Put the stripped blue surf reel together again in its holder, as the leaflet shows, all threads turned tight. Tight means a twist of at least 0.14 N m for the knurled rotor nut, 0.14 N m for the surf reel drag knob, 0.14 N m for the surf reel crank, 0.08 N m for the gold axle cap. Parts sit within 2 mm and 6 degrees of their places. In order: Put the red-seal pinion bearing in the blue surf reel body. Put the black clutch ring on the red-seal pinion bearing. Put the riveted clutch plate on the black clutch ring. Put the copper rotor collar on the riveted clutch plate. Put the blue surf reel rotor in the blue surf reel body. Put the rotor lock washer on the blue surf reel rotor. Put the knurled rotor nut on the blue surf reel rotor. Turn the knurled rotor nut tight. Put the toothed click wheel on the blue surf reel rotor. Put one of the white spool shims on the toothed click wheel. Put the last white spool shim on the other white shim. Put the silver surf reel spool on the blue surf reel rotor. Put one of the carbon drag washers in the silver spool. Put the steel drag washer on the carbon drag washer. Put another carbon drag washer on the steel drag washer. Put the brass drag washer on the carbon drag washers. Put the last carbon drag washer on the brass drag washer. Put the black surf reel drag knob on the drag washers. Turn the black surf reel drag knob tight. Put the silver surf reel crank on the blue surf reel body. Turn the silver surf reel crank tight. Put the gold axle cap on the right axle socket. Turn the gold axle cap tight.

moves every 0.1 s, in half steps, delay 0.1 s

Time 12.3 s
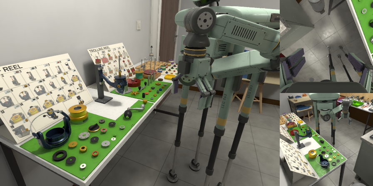C524 R540561374500600500450500586120e625526390

hold
R500494500
R500480500e500482500
R500468500e500466500
R500466500e502462499
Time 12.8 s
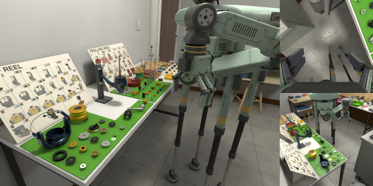C524 R540558373500600500450500586120e625525390

R500478500e502476499
hold
hold
hold
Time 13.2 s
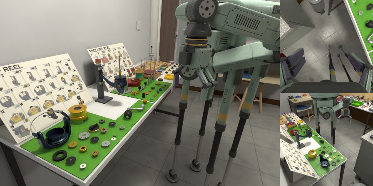C524 R540554373500600500450500586120e625519390

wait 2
B500501500
B502505500
B504512500
B506519500
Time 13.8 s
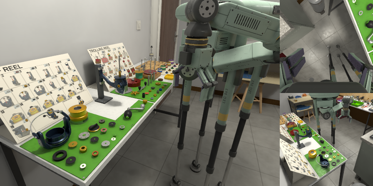C524 R540554373500600500450500586120e625519389

B508526500
B510531500
B512535500
B513539500
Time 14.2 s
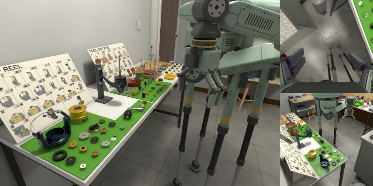C524 R543554362500600500450500586120e628519379

B513540500
B513539500
B513539500
B512536500
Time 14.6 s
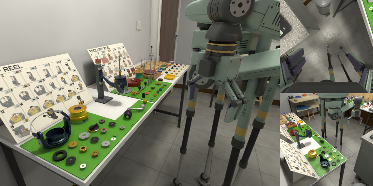C524 R546554344500600500450500586120e631519361

B511534500
B509529500
B507523500
B505516500
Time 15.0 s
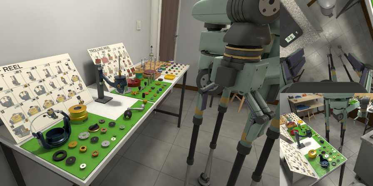C524 R550554329500600500450500586120e635519346

B503509499
hold
hold
hold
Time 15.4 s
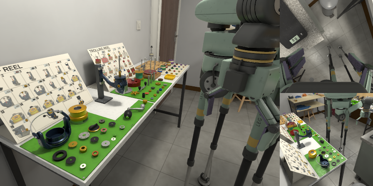C524 R550554324500600500450500587120e635519341

hold
hold
hold
R495502498498500501500
R485504496497502503500
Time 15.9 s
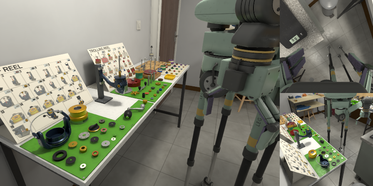C524 R550554325500600500450500587120e635519341

R472506493494506507500
R457510489492508512500
R445512486491508515500e484510479
R430512486489512518500e477508475
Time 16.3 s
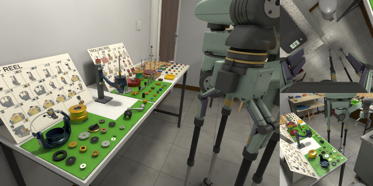C524 R545555323495600496453501588120e633521339

R417512488486514522500e473512471
R401512491484518527500e468520464
R387510495481522531500e463522462
R376504504481524535500e457524460
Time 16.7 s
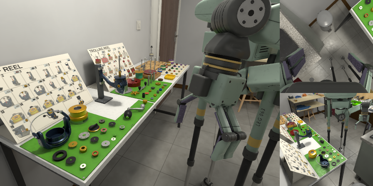C524 R527558321478597489462503593120e627523332

R365498518481528540500e452528458
R353490535481534544500e442530456
R349482554482538548500e436534457
R348472577484542551500e430538458
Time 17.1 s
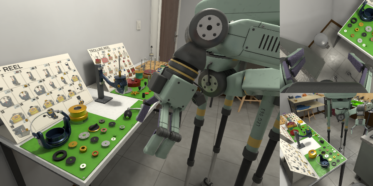C524 R498558325450585484481508598120e616528323

R350462605486548555500e422540459
R361454633487554557500e414542462
R379444662488558560500e408544468
R401436691492564563500e402540475
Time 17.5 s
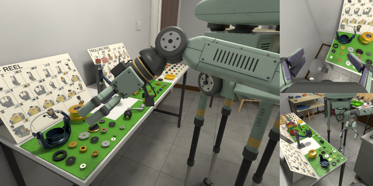C524 R467550346419559499511517598120e598535314

R434432715494570564500e397542482
R475430717489572567500e398546490
R507430702473570574500e412538495
R524446643451556580500e441522501
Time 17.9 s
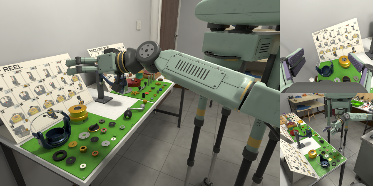C524 R452536390411520540545538581120e576543310

R529462586429538586500
R527478545416524590500
R526494528411516589500
R529504529413518589500
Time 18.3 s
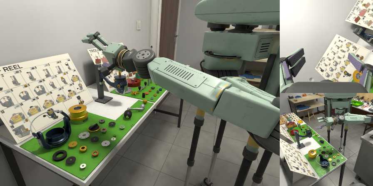C524 R457528411424495564524591535120e569543310

R534510544420528583500
R539516561428540573500
R545524574437550560500e453476508
R547538569443556544500e440480512
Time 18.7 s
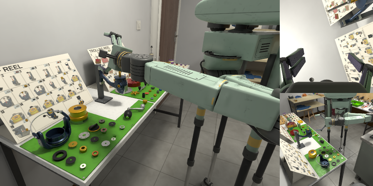C524 R464530421443496582463590478120e567538311

R545554554444558532500e436480514
R538566535444554526500e438474518
R532576516441550521500e439472521
R521580497438544518500e442474522
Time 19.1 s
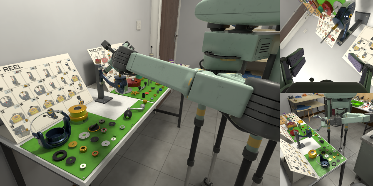C524 R474540433478522595429563469120e554534314

R510578478439538515500e446474525
R500572462440534512500e448474526
R491568451439528511500e451476527
R482556442440522508500e455476527
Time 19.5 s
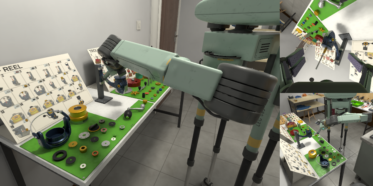C524 R476557429500561579413539470120e543529319

R478542438443518506500e458476528
R473530437446514507500e462476528
R471520438451510507500e468478526
R472510440456506505500e472482524
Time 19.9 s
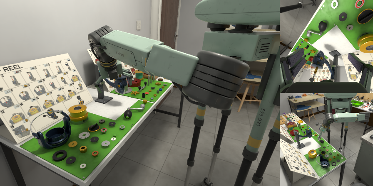C524 R471567415504588547407520470120e534525325

R474504444460504503500e475482523
R477498449464502503500e477484522
R481494458469500504500e482488517
R483492464473500504500e484492514
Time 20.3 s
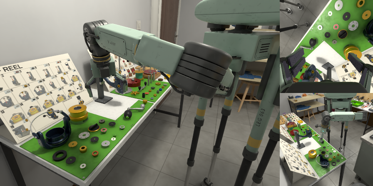C524 R466568403502598519405508470120e528522329

R487492471479500503500e486492513
R490494478485500500500e492492510
R493496485489500501500e494494507
R497496495494500501500e497498503
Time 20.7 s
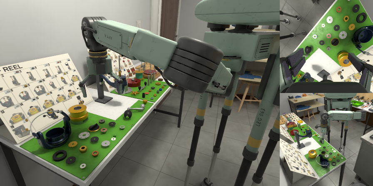C524 R462567396500600503405501469120e525520332

hold
R500500500
hold
hold
R503514497500500500460
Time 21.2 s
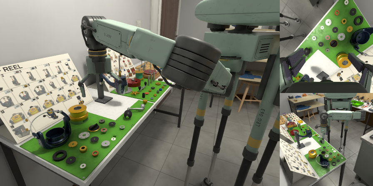C524 R462566396500600500405500469120e525520333

R503530492500500500460
R506552484500498500460
R508566479500500500460
R505554482501500502460
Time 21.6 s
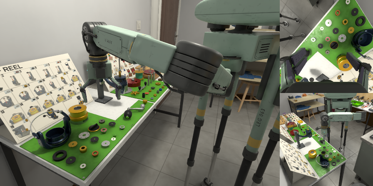C524 R463572394500600500405500469109e526523330

R502534490501500502460
R503516497500500500460
R501508497500500500460
R499504498500500500460
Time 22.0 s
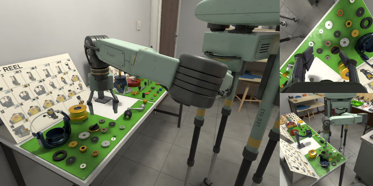C524 R464581391500600500405500469073e528527328

R500502500500500500468
R500500500
hold
hold
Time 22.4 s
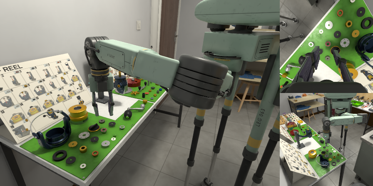C524 R464582391500600500405500469037e528528327

hold
R499512498
R498526496
R497544495
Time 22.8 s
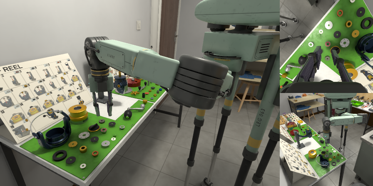C524 R464582391499600500405499469032e528528327

R497558493
R497560493
R497556493
R499542494
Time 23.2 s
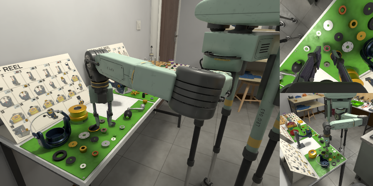C524 R463594389500600500405500469032e527533326

R499528498
R500512500
hold
hold
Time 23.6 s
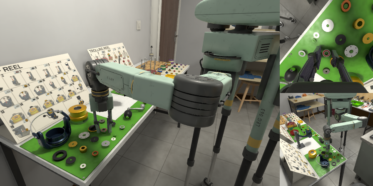C524 R463600389500600500405500469032e527537325

R500500500500500500486
hold
hold
hold
hold
